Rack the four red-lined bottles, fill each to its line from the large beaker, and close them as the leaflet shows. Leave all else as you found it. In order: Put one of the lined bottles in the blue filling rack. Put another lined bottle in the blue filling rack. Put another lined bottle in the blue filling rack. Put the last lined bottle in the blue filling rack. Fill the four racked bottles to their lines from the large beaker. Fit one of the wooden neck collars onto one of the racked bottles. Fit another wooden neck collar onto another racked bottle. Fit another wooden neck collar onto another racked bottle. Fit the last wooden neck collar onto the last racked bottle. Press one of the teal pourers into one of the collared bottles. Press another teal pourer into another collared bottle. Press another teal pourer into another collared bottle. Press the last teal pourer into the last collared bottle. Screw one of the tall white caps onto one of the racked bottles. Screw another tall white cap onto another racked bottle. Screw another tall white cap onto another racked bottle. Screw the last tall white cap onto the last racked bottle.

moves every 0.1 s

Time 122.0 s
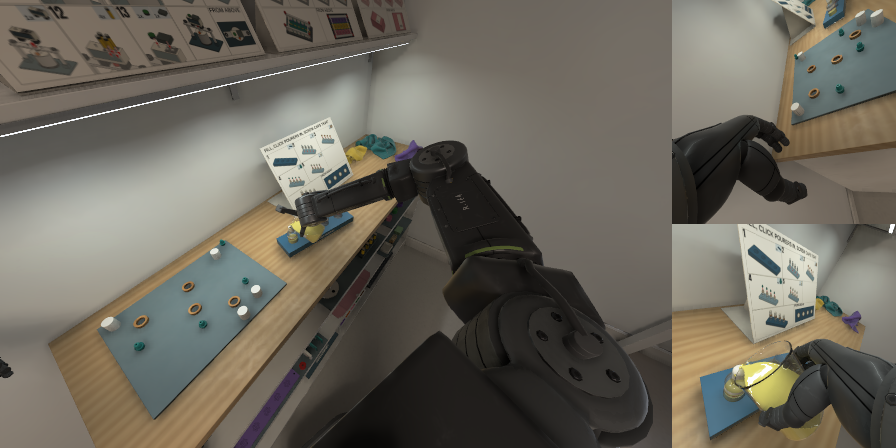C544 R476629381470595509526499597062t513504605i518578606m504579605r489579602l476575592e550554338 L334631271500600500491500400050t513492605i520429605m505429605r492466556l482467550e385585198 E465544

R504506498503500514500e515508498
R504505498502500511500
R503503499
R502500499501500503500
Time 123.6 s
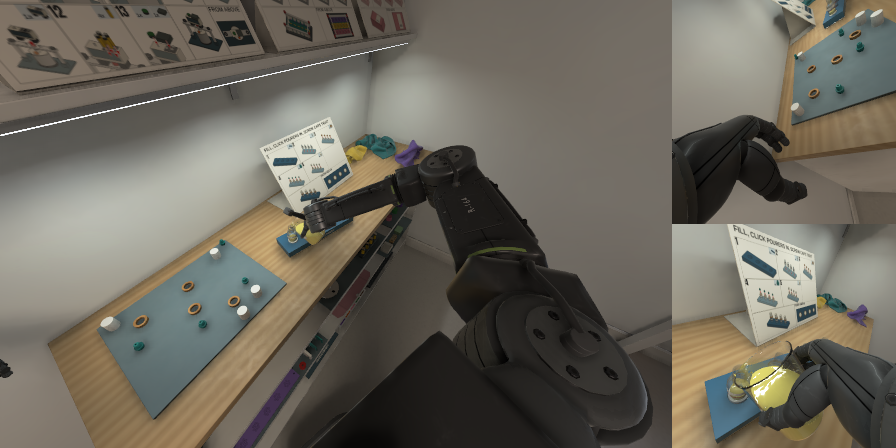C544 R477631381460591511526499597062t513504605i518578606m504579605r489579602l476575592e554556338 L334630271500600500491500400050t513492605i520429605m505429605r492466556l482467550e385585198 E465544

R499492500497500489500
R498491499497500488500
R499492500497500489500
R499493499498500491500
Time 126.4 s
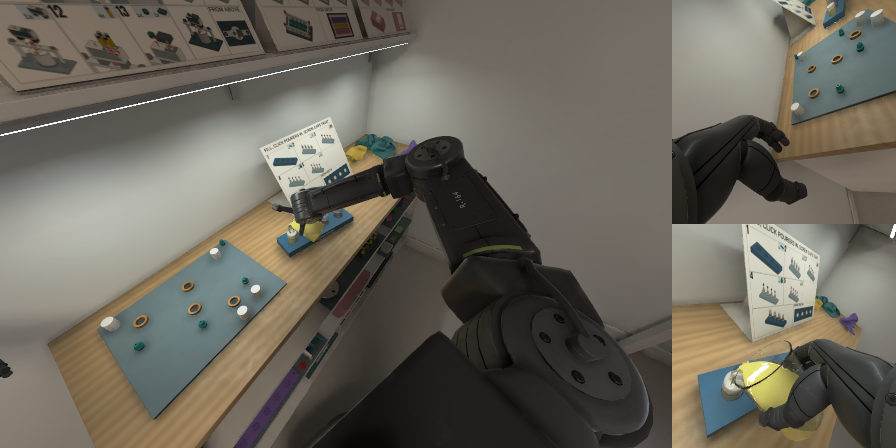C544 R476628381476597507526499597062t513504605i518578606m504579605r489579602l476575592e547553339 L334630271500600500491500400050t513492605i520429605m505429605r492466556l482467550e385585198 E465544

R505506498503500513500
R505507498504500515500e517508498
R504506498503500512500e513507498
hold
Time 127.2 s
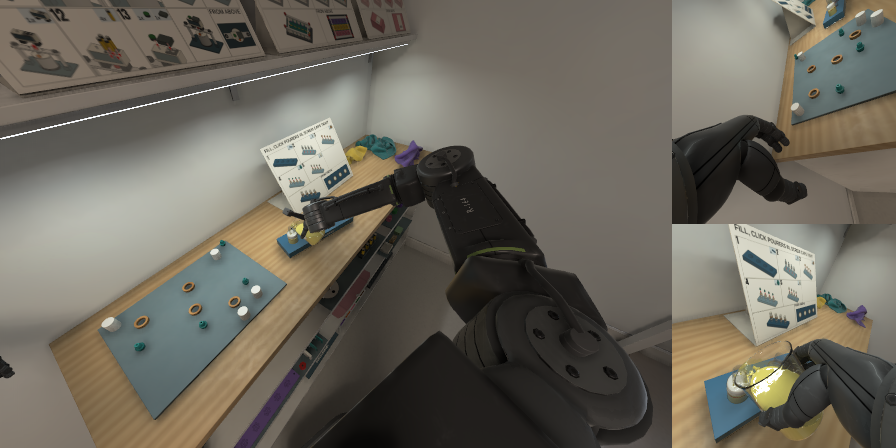C544 R477631381461592511526500597062t513504605i518578606m504579605r489579602l476575592e553556338 L334631271500600500491500400050t513492605i520429605m505429605r492466556l482467550e385585198 E465544

hold
hold
hold
hold
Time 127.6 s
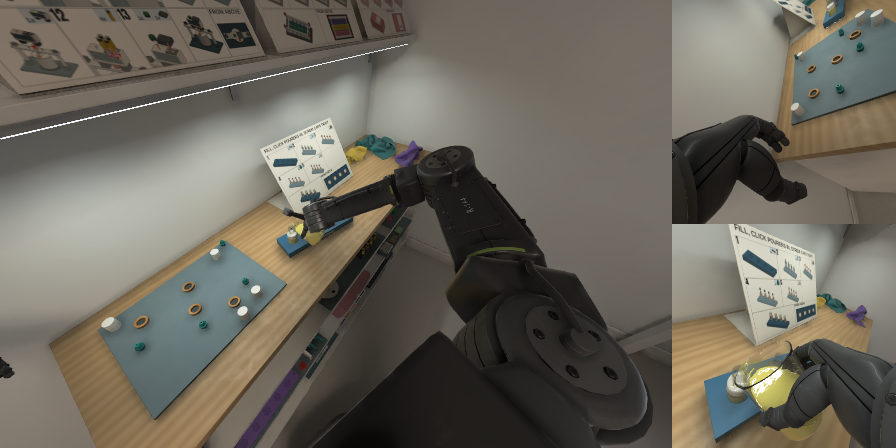C544 R477631381461592511526500597062t513504605i518578606m504579605r489579602l476575592e553556338 L334631271500600500491500400050t513492605i520429605m505429605r492466556l482467550e385585198 E465544

hold
R501493500
R503487501501500501500
R508481505
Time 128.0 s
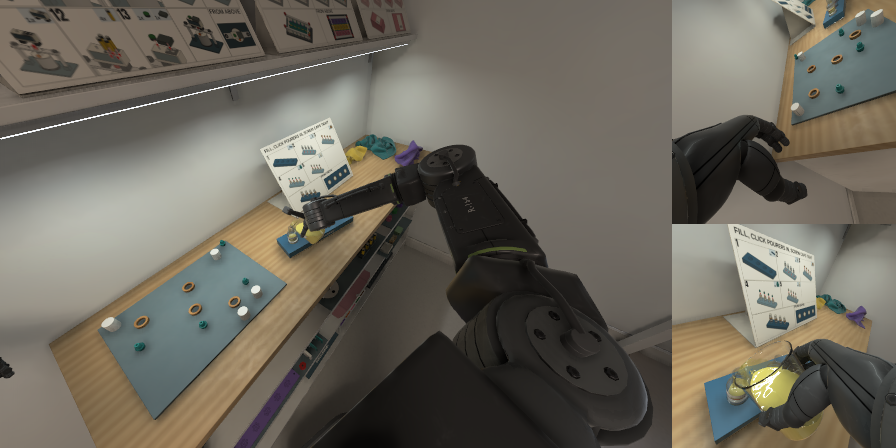C544 R477629381461591511526499597062t513504605i518578606m504579605r489579602l476575592e554556338 L334631271500600500491500400050t513492605i520429605m505429605r492466556l482467550e385585198 E465544

R515480510501500502500
R523488517
R529497522501500503500
R531505524e518501496
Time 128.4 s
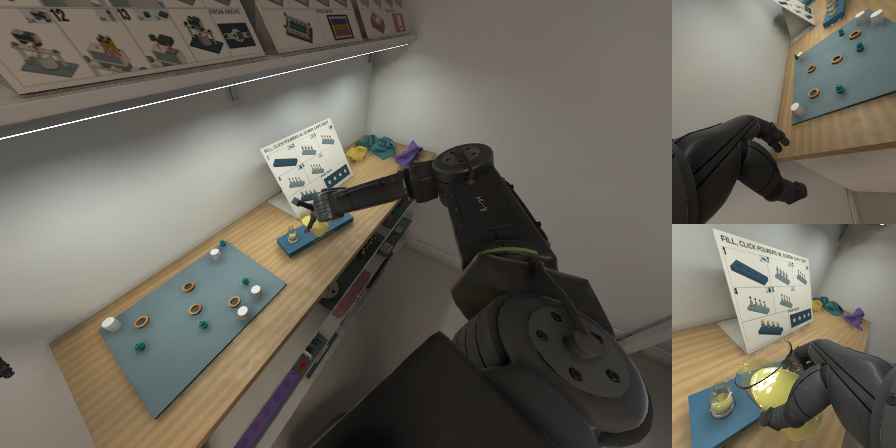C544 R483626387459590512526499597062t513504605i518578606m504579605r489579602l476575592e559555337 L334631271500600500491500400050t513492605i520429605m505429605r492466556l482467550e385585198 E465544

R529507522501500503500
R524506517
R518504513
hold
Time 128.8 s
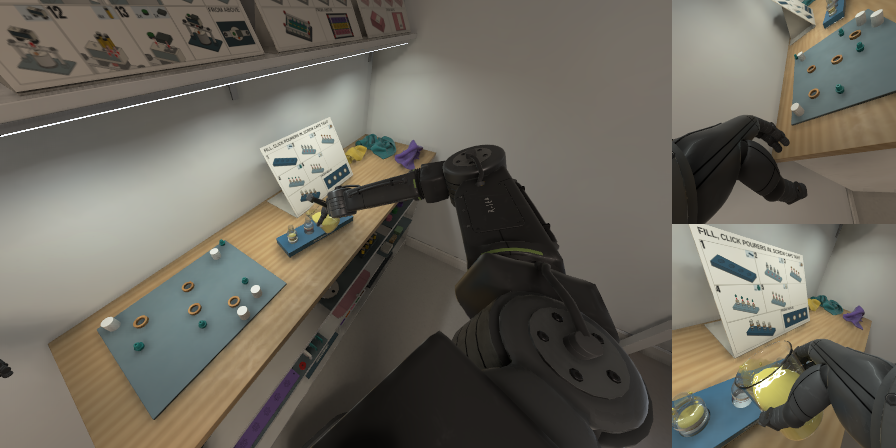C544 R490628392457589512526499597062t513504605i518578606m504579605r489579602l476575592e564555335 L334630271500600500491500400050t513492605i520429605m505429605r492466556l482467550e384585198 E465544

hold
hold
hold
R501499499
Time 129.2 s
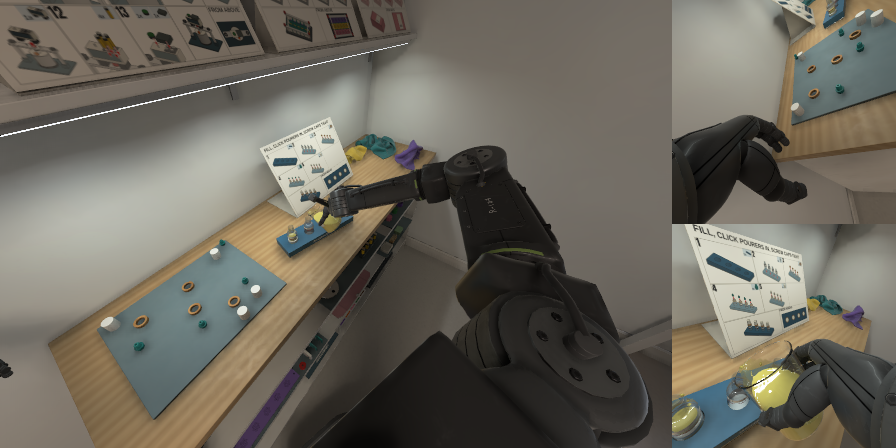C544 R491628393457589512526499597062t513504605i518578606m504579605r489579602l476575592e564555335 L334630271500600500491500400050t513492605i520429605m505429605r492466556l482467550e385585198 E465544

hold
hold
hold
hold
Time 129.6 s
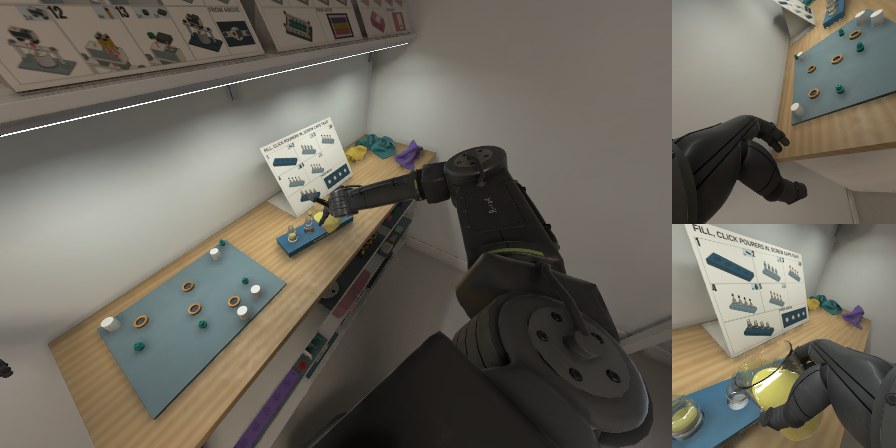C544 R491628393457589512526499597062t513504605i518578606m504579605r489579602l476575592e564555335 L334630271500600500491500400050t513492605i520429605m505429605r492466556l482467550e385585198 E465544

hold
hold
hold
hold
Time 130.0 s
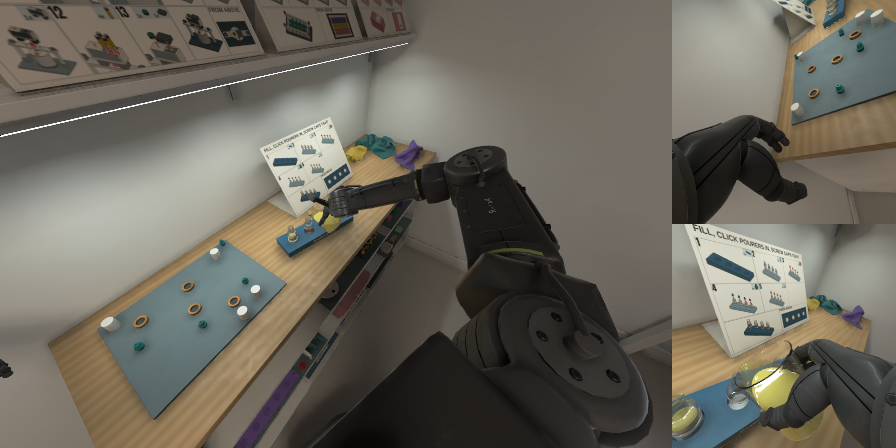C544 R491628393457589512526499597062t513504605i518578606m504579605r489579602l476575592e564555335 L334630271500600500491500400050t513492605i520429605m505429605r492466556l482467550e385585198 E465544

R500498499499500497500
R500498498498500493500
R499498498497501490500
R499499497497501489500
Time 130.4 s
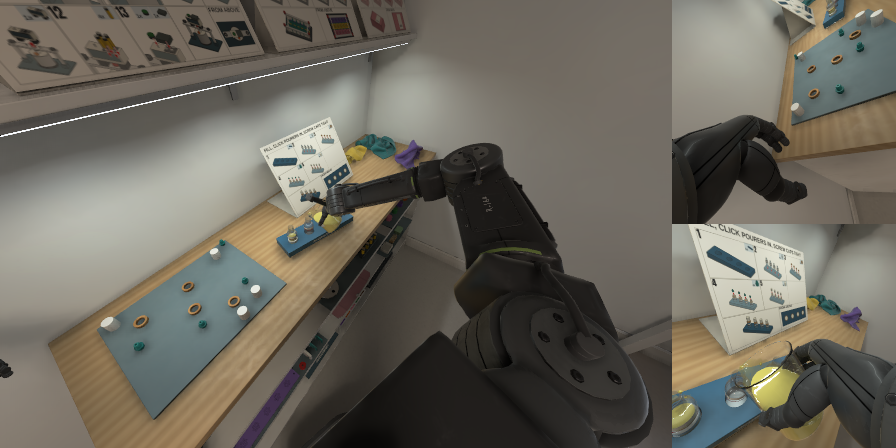C544 R490628393463592511526499596062t513504605i518578606m504579605r489579602l476575592e563554336 L334630271500600500491500400050t513492605i520429605m505429605r492466556l482467550e384585198 E465544

R498499497497501488500
R498498497497501488500
R498497497497500489500
R499496498498500491500
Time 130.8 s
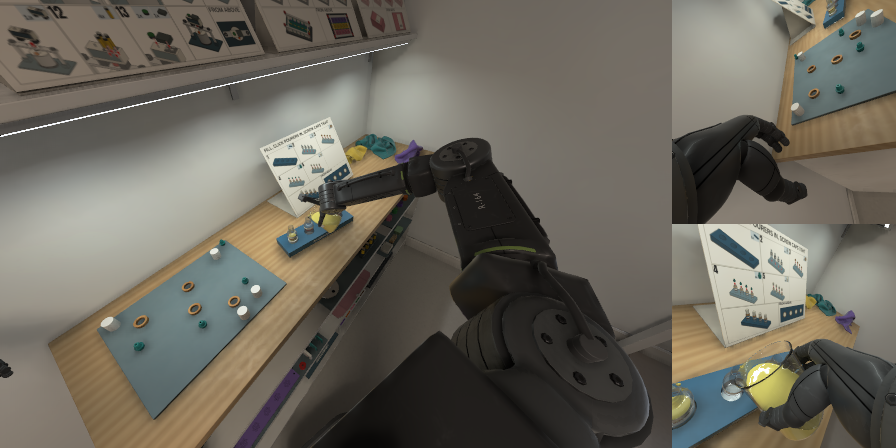C544 R490628392474596508527499596062t513504605i518578606m504579605r489579602l476575592e558553337 L334630271500600500491500400050t513492605i520429605m505429605r492466556l482467550e385585198 E465544

R499496499498500493500
R500496499499500495500
R500496499499500496500
R500497499499500497500
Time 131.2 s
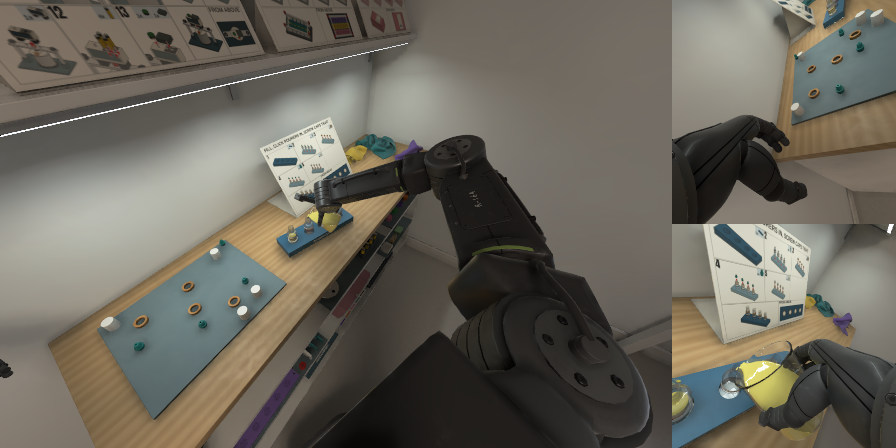C544 R490628392480598506527499596062t513504605i518578606m504579605r489579602l476575592e555552338 L334630271500600500491500400050t513492605i520429605m505429605r492466556l482467550e385585198 E465544

R500497500499500497500
hold
hold
hold
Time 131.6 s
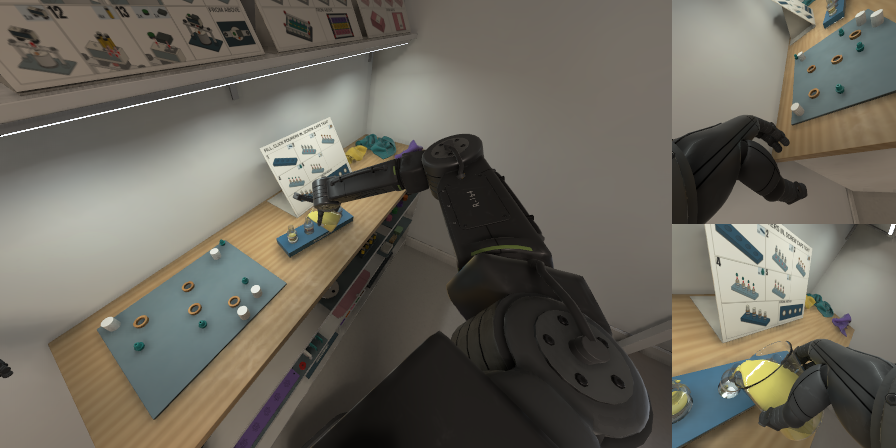C544 R490627392482598506527499596062t513504605i518578606m504579605r489579602l476575592e554551338 L334630271500600500491500400050t513492605i520429605m505429605r492466556l482467550e385585198 E465544

hold
R501498499500500499500
hold
hold
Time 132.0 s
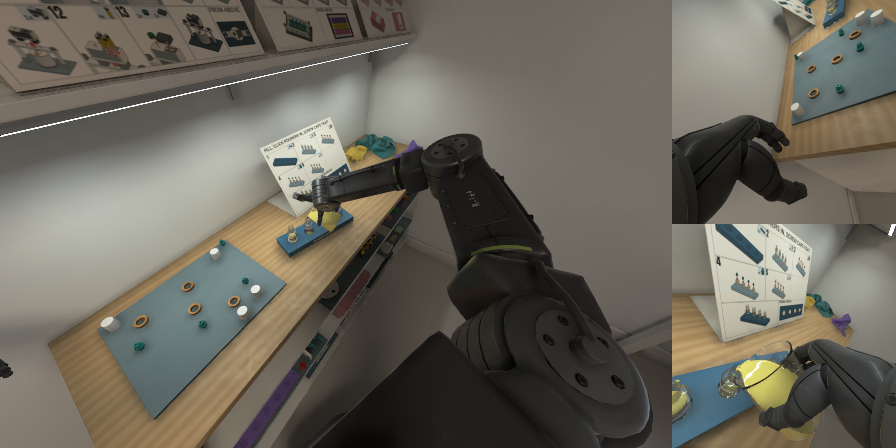C544 R490627392483598506527499596062t513504605i518578606m504579605r489579602l476575592e554551338 L334630271500600500491500400050t513492605i520429605m505429605r492466556l482467550e385585198 E465544

hold
hold
R500498499500500499500
hold
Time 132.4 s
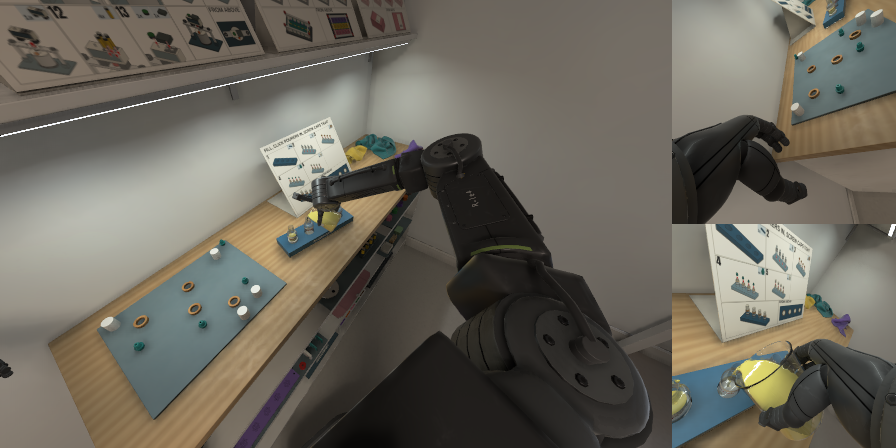C544 R490627392483598505527499596062t513504605i518578606m504579605r489579602l476575592e553551338 L334630271500600500491500400050t513492605i520429605m505429605r492466556l482467550e385585198 E465544

hold
hold
R501498499500500499500
hold
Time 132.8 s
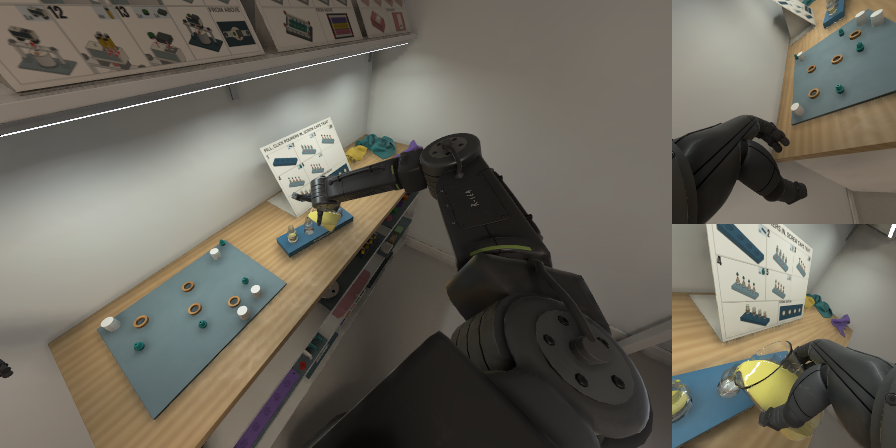C544 R490627392484599505527499596062t513504605i518578606m504579605r489579602l476575592e553551338 L334630271500600500491500400050t513492605i520429605m505429605r492466556l482467550e385585198 E465544

hold
hold
hold
R501498499500500499500
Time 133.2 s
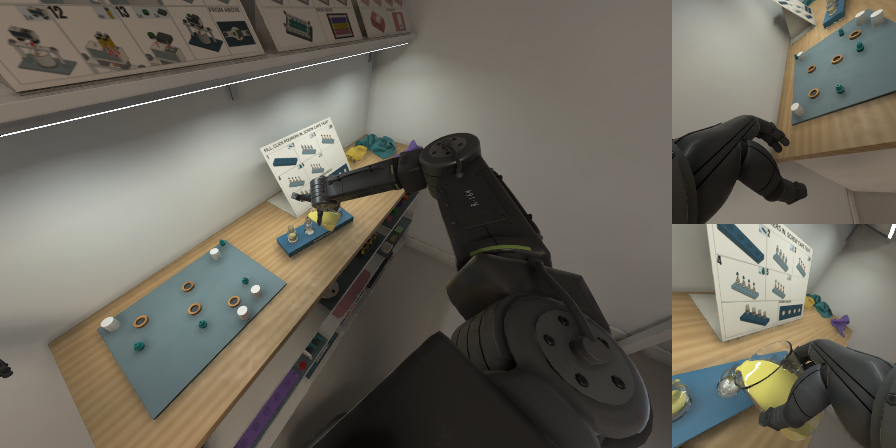C544 R490627392485599505527499596062t513504605i518578606m504579605r489579602l476575592e553551338 L334630271500600500491500400050t513492605i520429605m505429605r492466556l482467550e385585198 E465544

hold
hold
hold
R501498499499500499500
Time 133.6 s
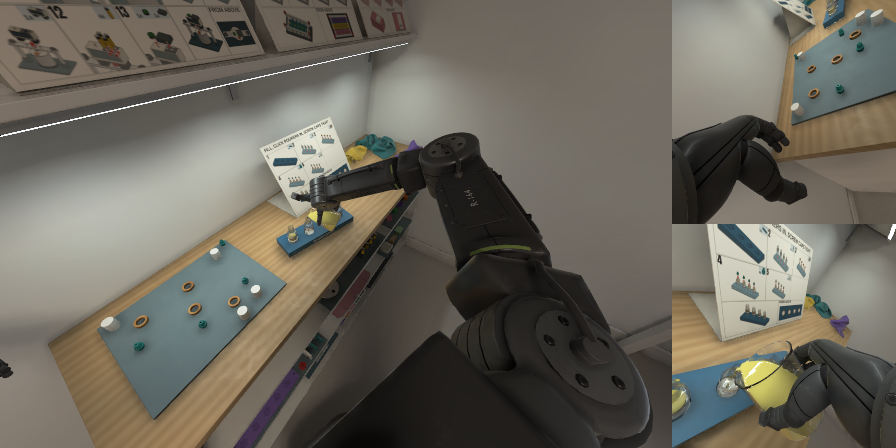C544 R490627392485599505527499596062t513504605i518578606m504579605r489579602l476575592e553551338 L334630271500600500491500400050t513492605i520429605m505429605r492466556l482467550e385585198 E465544

hold
hold
hold
hold
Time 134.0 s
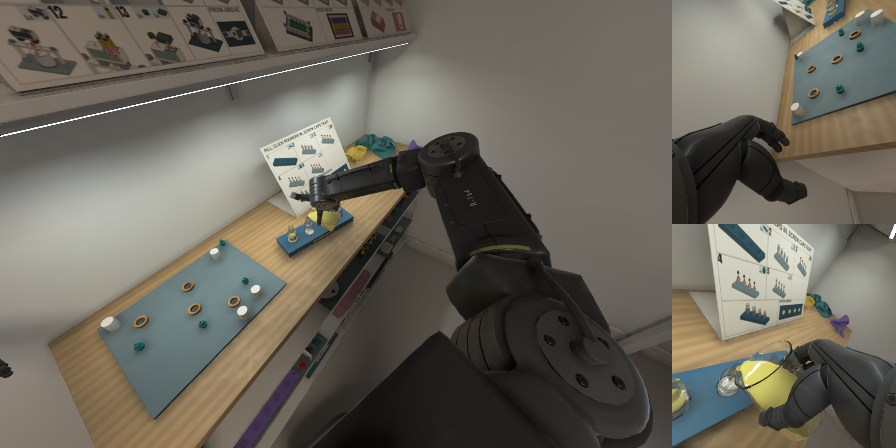C544 R490627392486599504527500596062t513504605i518578606m504579605r489579602l476575592e552551338 L334630271500600500491500400050t513492605i520429605m505429605r492466556l482467550e385585198 E465544

hold
hold
hold
hold
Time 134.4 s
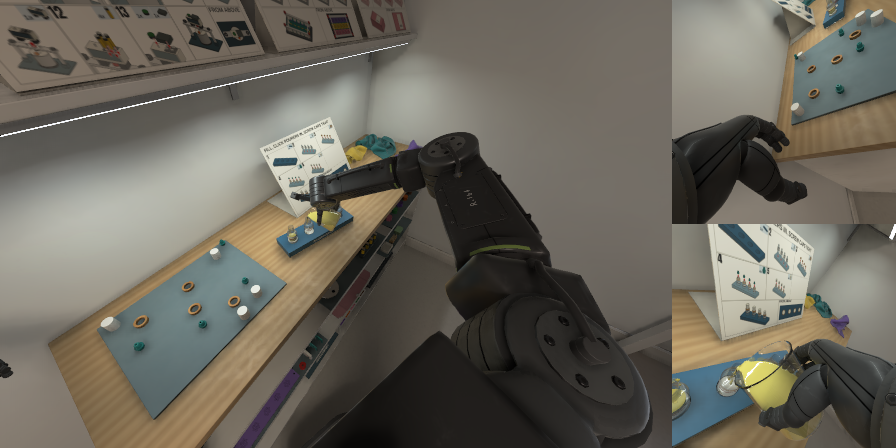C544 R490627392486599504527500596062t513504605i518578606m504579605r489579602l476575592e552551338 L334630271500600500491500400050t513492605i520429605m505429605r492466556l482467550e385585198 E465544

R501499499
hold
R501499499501500501500
hold
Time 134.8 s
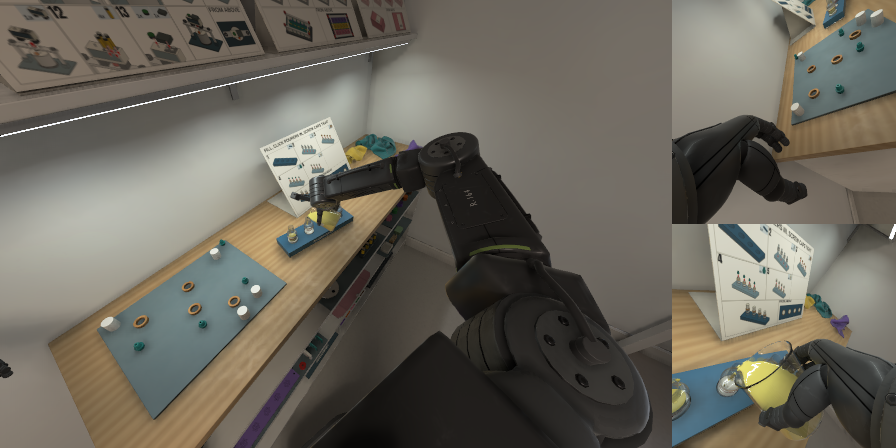C544 R490627392486599505527499596062t513504605i518578606m504579605r489579602l476575592e552551338 L334630271500600500491500400050t513492605i520429605m505429605r492466556l482467550e385585198 E465544

hold
R501499499500500500500
hold
hold
